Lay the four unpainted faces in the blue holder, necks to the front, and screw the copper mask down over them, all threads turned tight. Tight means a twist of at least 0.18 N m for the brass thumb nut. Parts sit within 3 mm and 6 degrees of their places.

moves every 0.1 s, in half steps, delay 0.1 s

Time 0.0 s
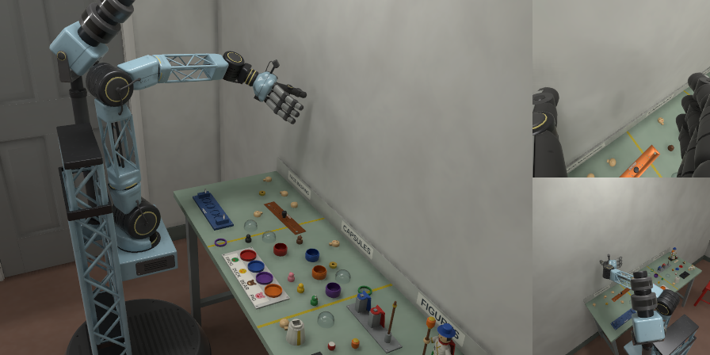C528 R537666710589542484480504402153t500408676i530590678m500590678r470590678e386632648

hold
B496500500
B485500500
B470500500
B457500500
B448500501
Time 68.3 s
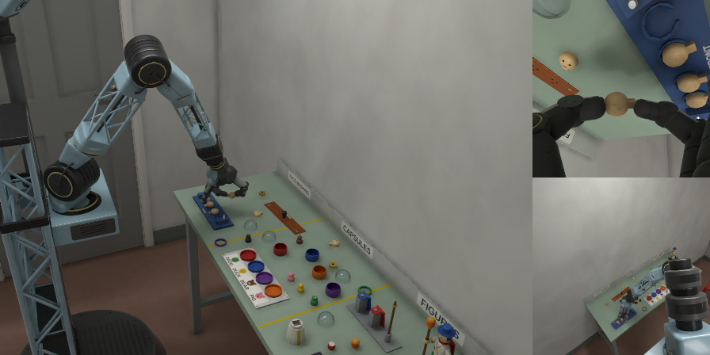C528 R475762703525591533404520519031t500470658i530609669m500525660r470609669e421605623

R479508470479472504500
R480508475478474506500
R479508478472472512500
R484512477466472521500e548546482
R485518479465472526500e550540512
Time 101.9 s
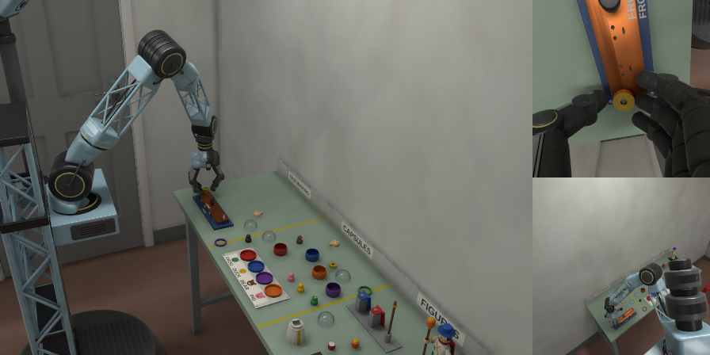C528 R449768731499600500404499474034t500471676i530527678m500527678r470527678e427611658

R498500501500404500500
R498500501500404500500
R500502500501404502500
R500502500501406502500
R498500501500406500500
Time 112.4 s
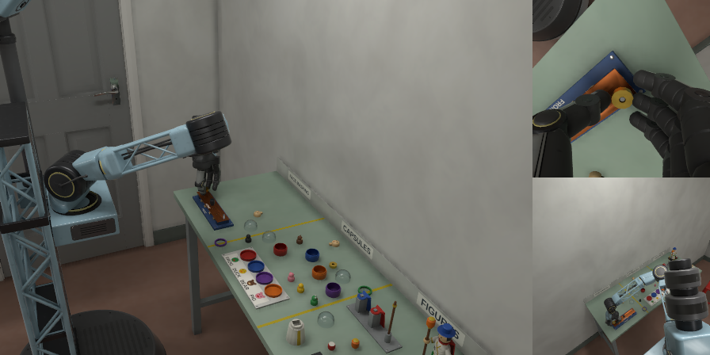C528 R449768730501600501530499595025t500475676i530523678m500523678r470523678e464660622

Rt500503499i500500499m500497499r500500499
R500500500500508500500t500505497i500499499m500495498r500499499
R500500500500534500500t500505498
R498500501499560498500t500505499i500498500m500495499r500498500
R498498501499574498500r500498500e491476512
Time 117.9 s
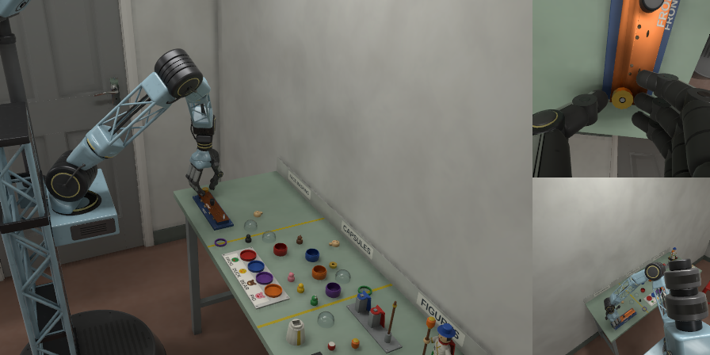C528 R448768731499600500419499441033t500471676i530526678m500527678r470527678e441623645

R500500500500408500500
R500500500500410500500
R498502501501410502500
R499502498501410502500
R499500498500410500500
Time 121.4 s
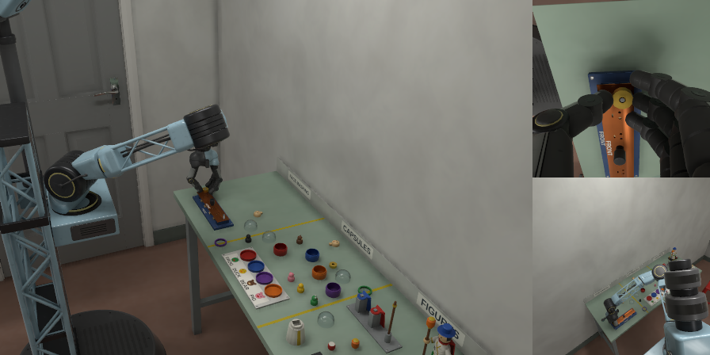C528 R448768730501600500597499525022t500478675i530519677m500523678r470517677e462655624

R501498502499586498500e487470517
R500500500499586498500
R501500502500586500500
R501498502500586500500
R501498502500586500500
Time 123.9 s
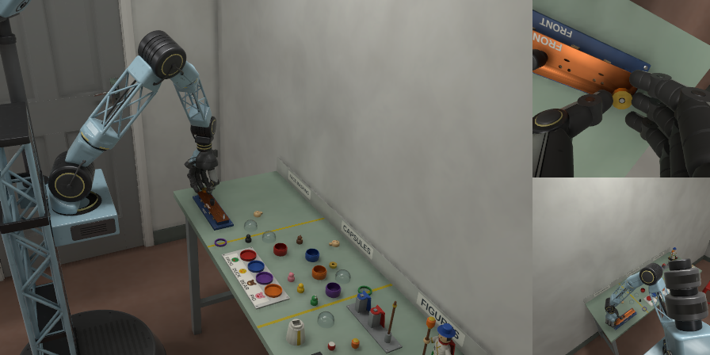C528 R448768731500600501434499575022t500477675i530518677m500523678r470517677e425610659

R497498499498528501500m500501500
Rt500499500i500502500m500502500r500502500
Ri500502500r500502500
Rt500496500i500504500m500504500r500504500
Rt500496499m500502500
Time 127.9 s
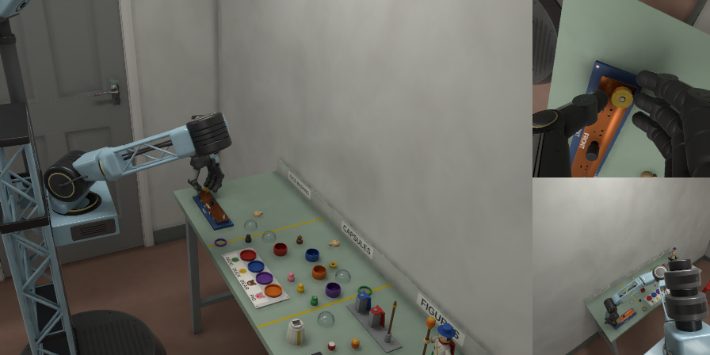C528 R448768730501600501569499573032t500471675i530526678m500526678r470527678e465661622

R500500500500476500500t500505500i500495500m500499500r500494500
Rt500502499i500499499m500498499r500498499
Rt500504498i500499499m500496498r500498499
Rt500504498i500499499r500499499
R498500501500516500500t500501499i500501500m500496499r500500499
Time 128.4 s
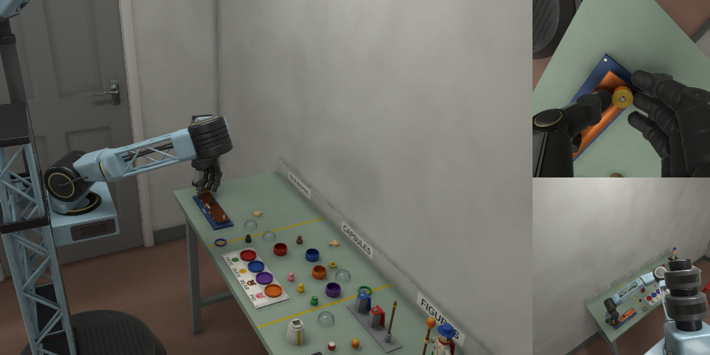C528 R448768730501600501550499587025t500476675i530520677m500524678r470521678e465664621

R498500501500542500500t500502500i500499500m500495499r500499500
R498500501500564500500e494480509
R498500501500576500500t500504499
R499500498500580500500t500505499i500498500r500499500e491476508
R500498500499582498500m500495499r500498500
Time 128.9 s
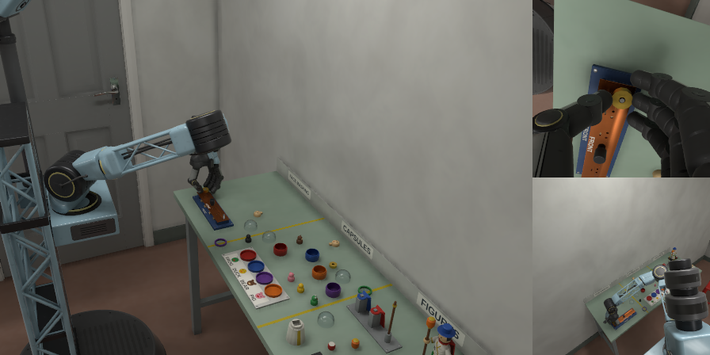C528 R448768730501600500585499552023t500477675i530519677m500523678r470520678e464659623

R500498500499584498500t500505498r500498499
R500500500500584500500t500505498
R500500500500586500500t500507498i500498500m500494499r500498500e488474512
R501498502500586500500t500506498m500493498
R501498502500586500500r500499500
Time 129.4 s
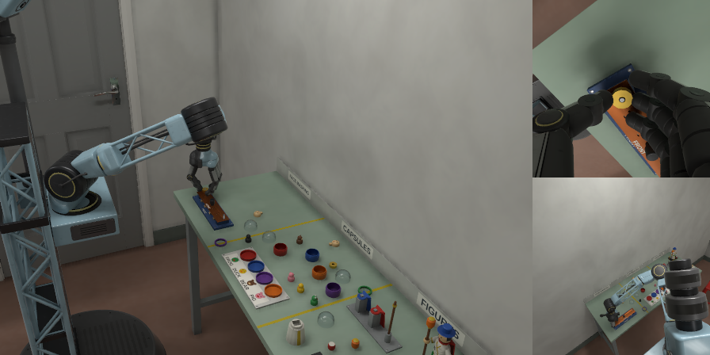C528 R448768731501600499597499476022t500478675i530517677m500523679r470518677e461651626

R500498500500586500500
R500500500499586498500
R501498502499586498500
R502498499500586500500e482470516
R502498499500588500500
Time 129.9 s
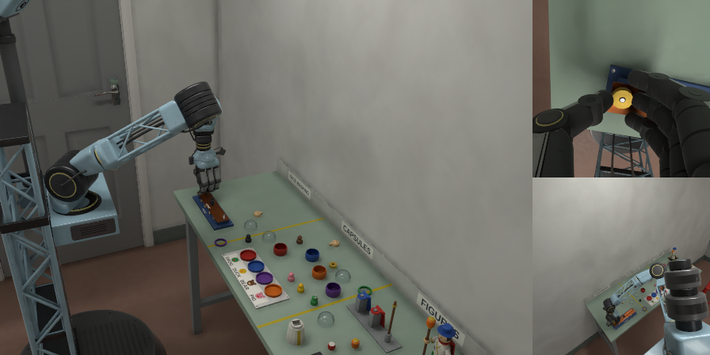C528 R448768731501600499550499414022t500478675i530516677m500523679r470517677e456642632

R502498499500590500500
R500500500499590498500
R502498499500590500500
R502498499500590500500
R501498497498590501500
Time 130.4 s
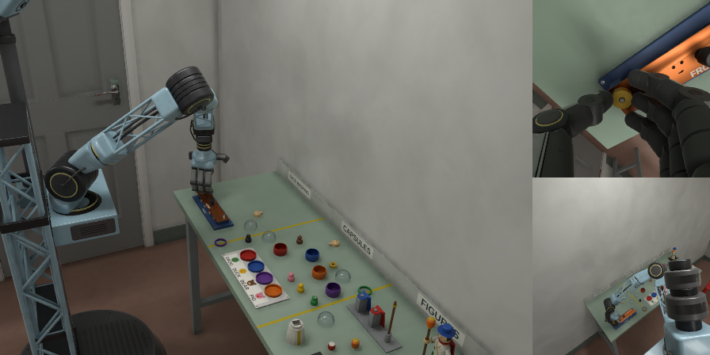C528 R448768731499600500469500405022t500478675i530516677m500523678r470517677e450632637

R499498498497590499500
R499498498499592498500
R499498498500594500500e469466526
R499498498500594500500
R499498498500594500500
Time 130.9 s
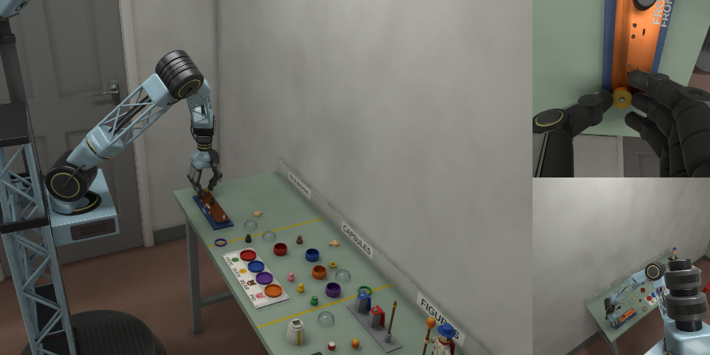C528 R448768731499600500408499462022t500478675i530516677m500523678r470517677e441622644

R498498497499594498500
R498498497498596501500
R496498498498596501500
R496498498500594500500t500505499m500494499
R496498498499584498500t500502500m500498500
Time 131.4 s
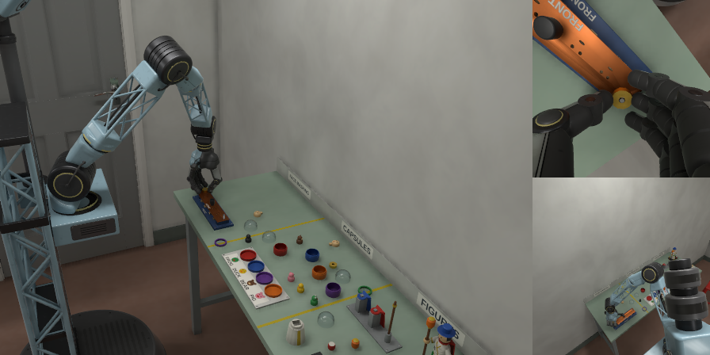C528 R448768731499600501412499548022t500478675i530516677m500523679r470517677e431614654

R497498499500572500500t500499500m500501500
R497500499500546500500i500501500r500501500
R497500499498518501500i500502500m500501499r500502500
Rt500499499
Rt500498500i500503500m500502500r500503500
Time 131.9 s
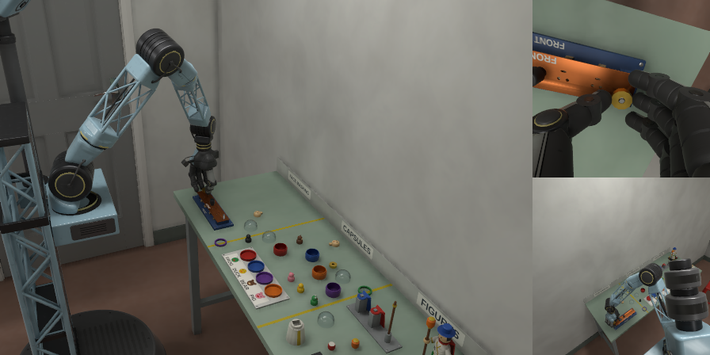C528 R448768730500600501442499581025t500476676i530517677m500524679r470518677e425610660

Rt500495499i500507500m500505500r500507500
Rt500494500i500508501m500504500r500507501
Rm500502500r500506501
R500492500t500499501r500504501
R500476500i500502500m500499500
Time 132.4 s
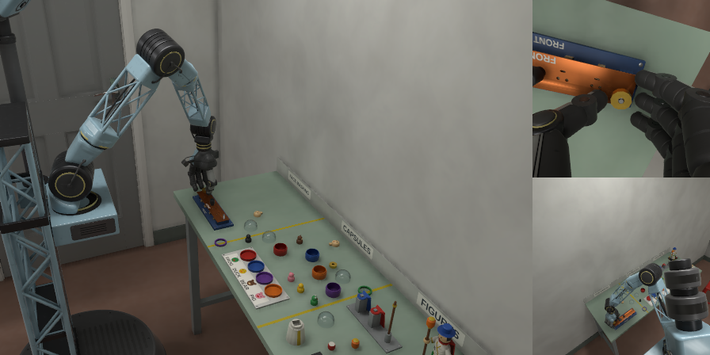C528 R448768730500600501441499581035t500470675i530525678m500528678r470525678e425610660

R510462489502500499500t500499501i500503500m500501500r500504501
R532458468507500496500i500503500r500503500
R553464449515500493500t500498500
R561476439522500489500
R562486434526500484500
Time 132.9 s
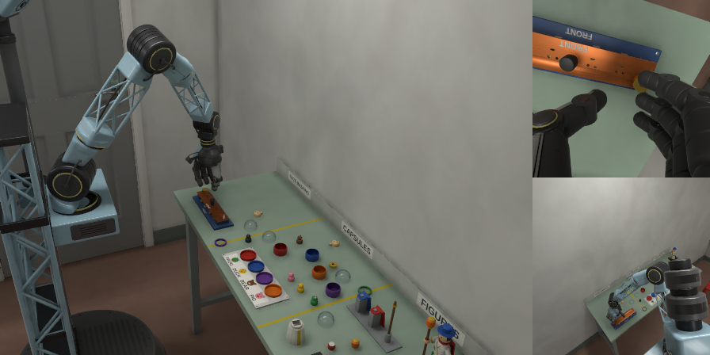C528 R456759723504600508441496581036t500469676i530529678m500529678r470529678e420605650

R569490429529500478500
R577494422532500471500
R586494414524500474500
R591494411514500480500
R596496408505502485500
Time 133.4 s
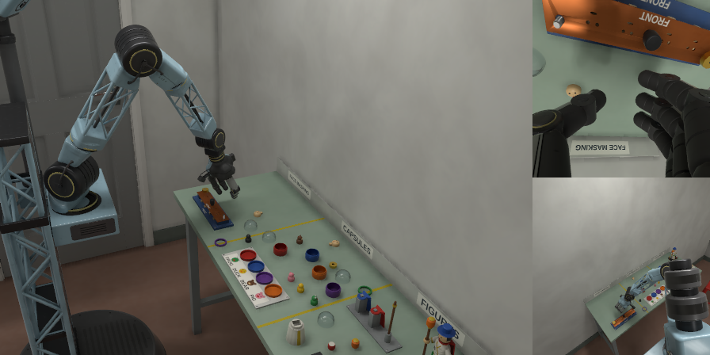C528 R477756703523592531439489578037t500469676i530529678m500529678r470529678e415601630

R596498408497502488500
R596498411494502490500
R596498411493502493500
R596498408493502493500
R597500410495502491500
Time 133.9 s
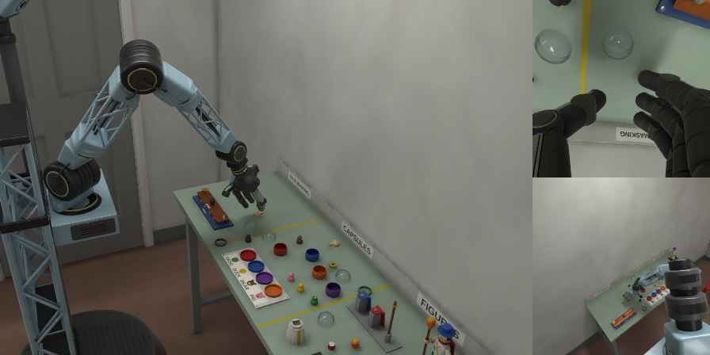C528 R503756678532591528439497579037t500469676i530529678m500529678r470529678e420607611

R597500413495502491500
R597502410493502493500
R596502411493502493500
R596504411495500491500
R596504411493500497500
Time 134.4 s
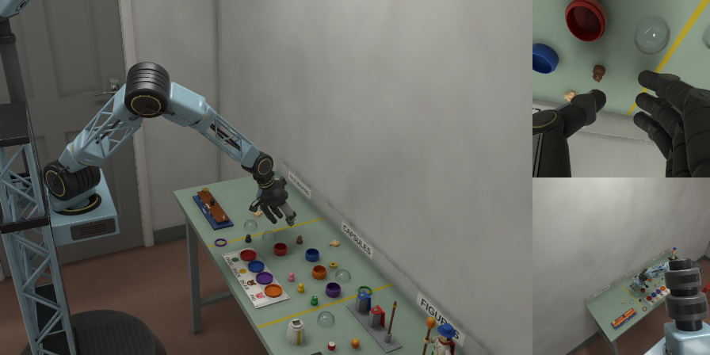C528 R529756654538590523440505580037t500469676i530529678m500529678r470529678e426618595

R597504413490502504500e536556464
R591504423487502513500e545560482
R578504436483500522500e556566499
R569504444483500529500e563570515
R561504453486500530500
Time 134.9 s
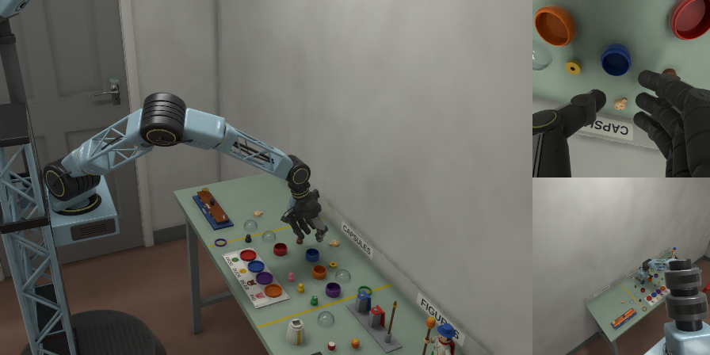C528 R553757632527595513439506579037t500469676i530529678m500529678r470529678e438635585

R555504459484500528500
R552508459487500524500
R553510460489500521500
R549512461492500517500
R538514470493500511500
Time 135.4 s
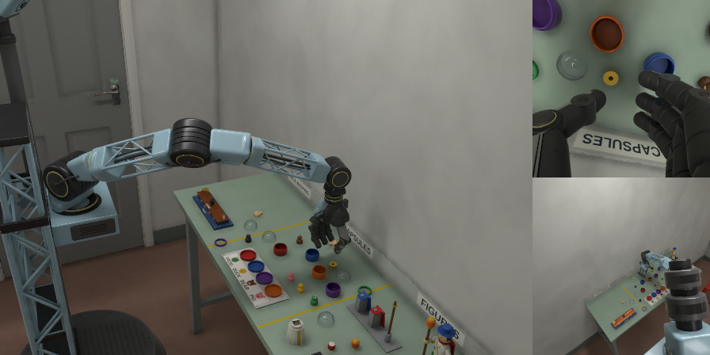C528 R567759619503600503438499579037t500469676i530529678m500529678r470529678e455656593

R525514483
hold
R502500499
R500498500
hold
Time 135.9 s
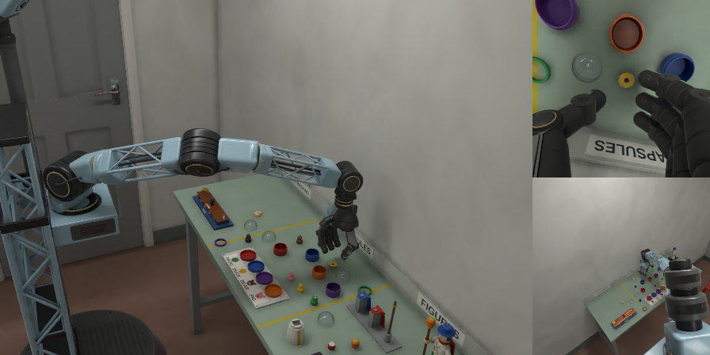C528 R571761616499600501438499579037t500468676i530529678m500529678r470529678e461665598

R500500500500494500500
R498498501501484497500
R498498501499470491500
R496496500496454482500
R494496501491444470500
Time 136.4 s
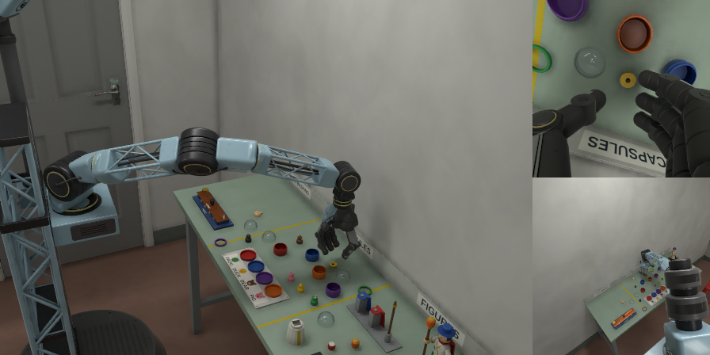C528 R571761616504600500426503567037t500468676i530529678m500529678r470529678e459664596

R493496500487440463500
R493496500482440459500
R493498500478442460500
R492498502476440465500
R495496503473436475500
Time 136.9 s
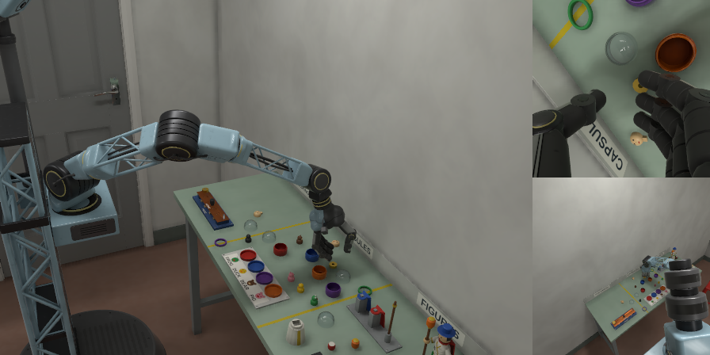C528 R570760616538592495409538516037t500468676i530529678m500529678r470529678e447647586

R496496500468436487500
R497498502466436495500
R498498501466434502500
R499496498465434505500
R499496498464434503500
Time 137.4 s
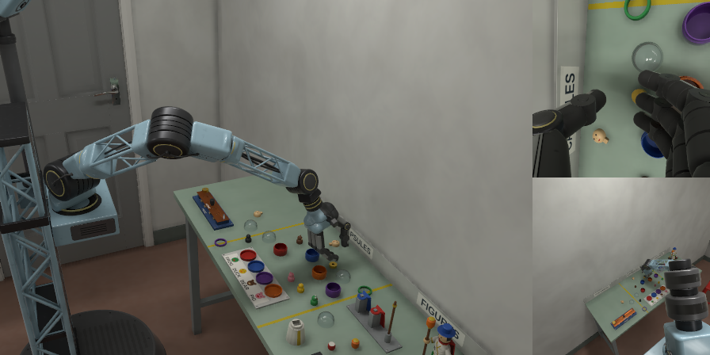C528 R570759616548588496423539450037t500468676i530529678m500529678r470529678e442644582

R498498504466434502500
R498498501464436503500
R497498499464436503500
R499496503465434505500
R498498501465434505500
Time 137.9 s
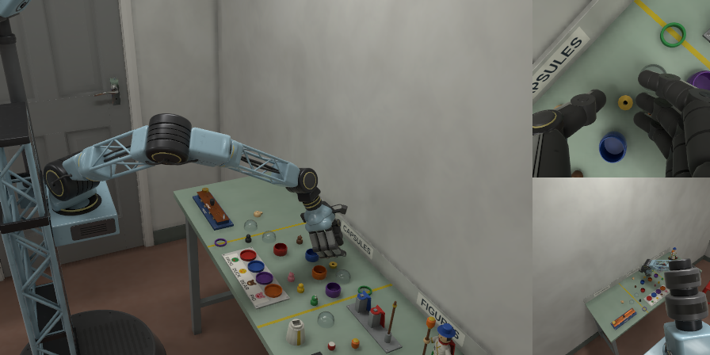C528 R569758617548588495469512406037t500468676i530529678m500529678r470529678e441646578

R498500501464434503500
R498498501466434502500
R498498501465434505500
R498498501465434505500
R498500501468436505500
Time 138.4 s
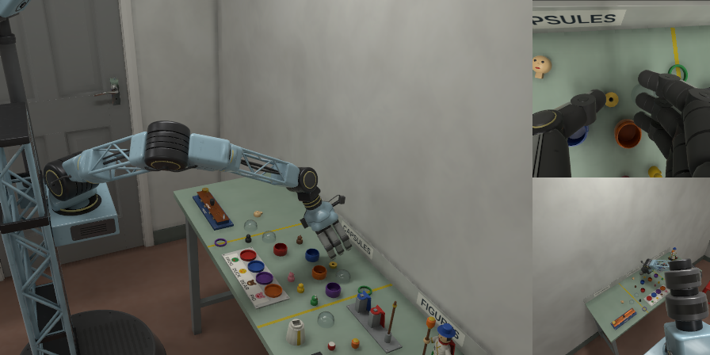C528 R569758617547588496529479407037t500468676i530529678m500529678r470529678e441650574

R498500501471440511500e506548468
R501502502475444517500e513576459
R503502501481448523500e521592466
R503498501484452528500e531578493
R503500501487454532500
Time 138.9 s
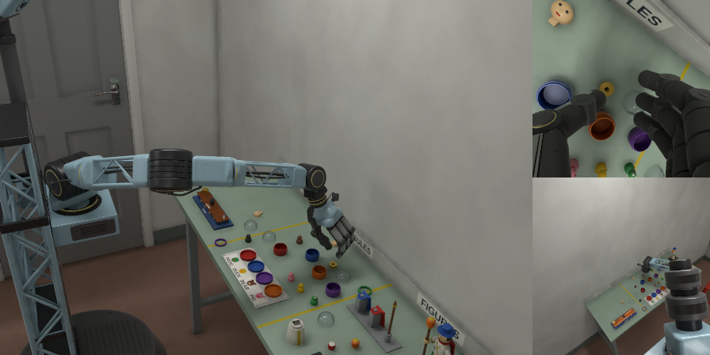C528 R569758617536593498575470441037t500468676i530529678m500529678r470529678e444664567

R503502505490452534500
R503502505491450536500
R503504501494446532500
R502508503498446527500
R501510502499456517500
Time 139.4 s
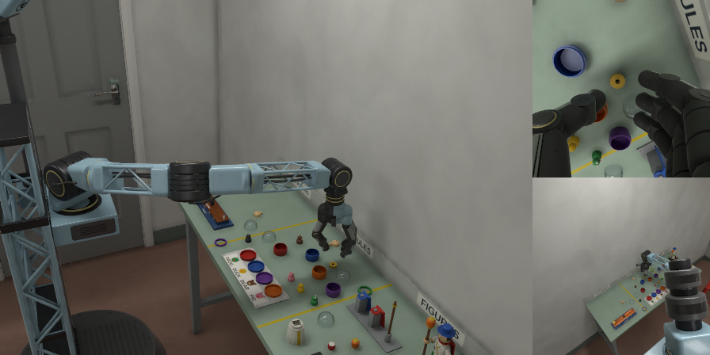C528 R569759617507600500599493485037t500468676i530529678m500529678r470529678e455677577

R501512502498468508500
R500508500
R499504498498496501500
R500500500
hold
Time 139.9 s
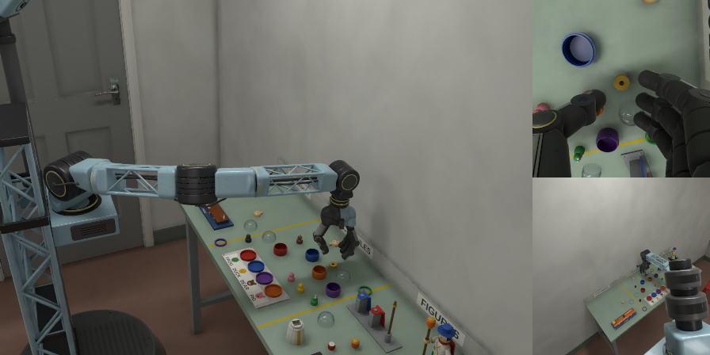C528 R569761617500600500600500505037t500468676i530529678m500529678r470529678e459682582

hold
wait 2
Re498478508
Re499462517
Re496456521
Re496460521
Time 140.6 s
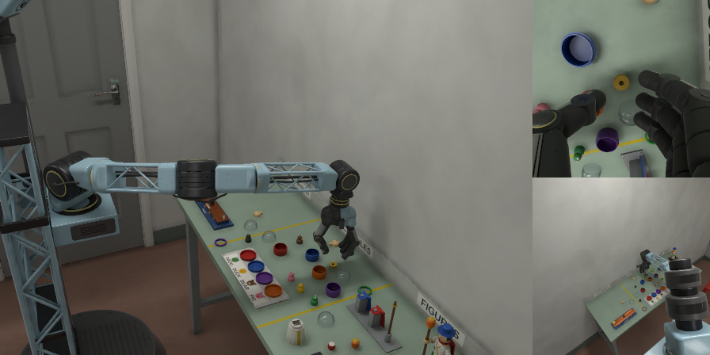C528 R569761617500600500600500505037t500468676i530529678m500529678r470529678e459678584

Re497462523
Re499466524
Re499464529
Re498464527
R500498500e498470527
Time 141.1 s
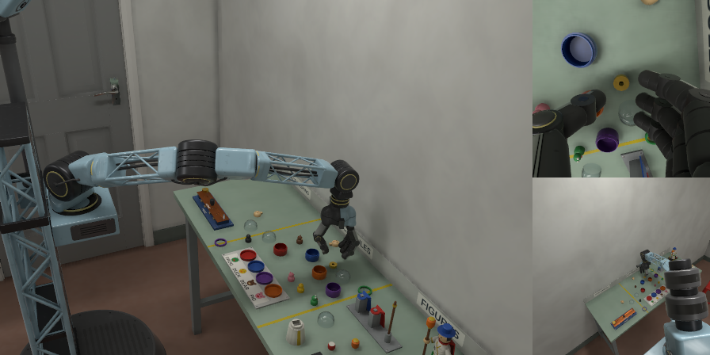C528 R569761617500600500600500505037t500468676i530529678m500529678r470529678e459668591

Re499464536
R500498500e498468534
Re500476531
Re500478531
Re500478531
